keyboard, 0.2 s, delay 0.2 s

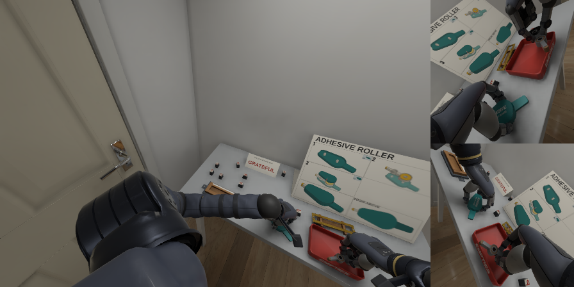R 409 565 145, 0 100 0, -4 0 100, 0, tips 16 36 124, 16 58 125, 7 45 63, -10 43 56, -22 41 51. L 264 618 267, 2 100 1, -90 2 -43, 45, tips 12 -14 124, 23 -74 125, 6 -75 124, -10 -43 56, -22 -41 51. Camera 1435, 0 62 78, 100 0 0

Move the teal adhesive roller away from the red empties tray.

L> r10 x15
